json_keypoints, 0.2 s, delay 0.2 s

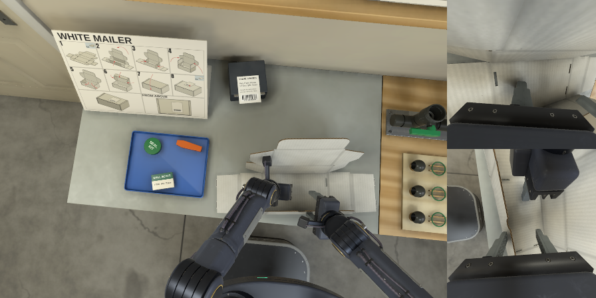R 434 -56 74, 33 17 -93, 94 2 34, 60. L 473 36 16, 10 -38 -92, -1 -92 38, 0. Base. Camera 427 214 1078, 15 1 -99, 9 -100 0
{"right": {"points": [393.7, -76.5, 185.2, 395.9, -56.4, 60.3, 471.5, -54.8, 87.7]}, "left": {"points": [461.5, 81.3, 126.5, 473.1, 26.3, 20.0, 473.4, 44.8, 12.3]}, "base": [0.0, 0.0, 0.000]}

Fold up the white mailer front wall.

{"right": {"points": [433.2, -83.0, 162.1, 425.6, -58.1, 38.4, 502.5, -56.9, 59.6]}, "left": {"points": [459.8, 81.3, 121.9, 470.1, 26.9, 15.0, 470.3, 45.4, 7.4]}, "base": [-0.1, 0.0, 0.000]}
